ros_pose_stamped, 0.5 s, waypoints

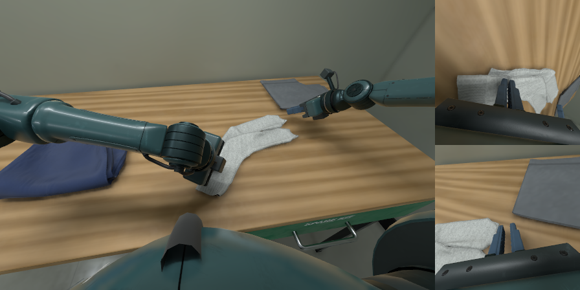R 581 -367 841, 68 35 -64, 44 -90 -2, 13. L 389 -47 820, 42 -29 -86, 70 -49 51, 4. Base. Head -9 46. Camera 109 -12 1191, 69 -11 -72, -15 -99 0
right_pose: {position: {x: 0.5814, y: -0.3665, z: 0.8411}, orientation: {x: -0.884, y: -0.199, z: -0.411, w: 0.104}}
right_gripper: {position: 0.0128}
left_pose: {position: {x: 0.3886, y: -0.0472, z: 0.8202}, orientation: {x: 0.855, y: 0.446, z: 0.127, w: 0.234}}
left_gripper: {position: 0.0041}
base: {forward: 0.0000, left: 0.0000, turn_left: 0.000}
head: {pan: -0.152, tilt: 0.799}

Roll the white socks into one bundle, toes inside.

right_pose: {position: {x: 0.5676, y: -0.3702, z: 0.8686}, orientation: {x: -0.885, y: -0.192, z: -0.412, w: 0.099}}
right_gripper: {position: 0.0201}
left_pose: {position: {x: 0.3877, y: -0.0459, z: 0.8162}, orientation: {x: 0.856, y: 0.447, z: 0.125, w: 0.229}}
left_gripper: {position: 0.0074}
base: {forward: 0.0000, left: -0.0001, turn_left: 0.000}
head: {pan: -0.151, tilt: 0.796}
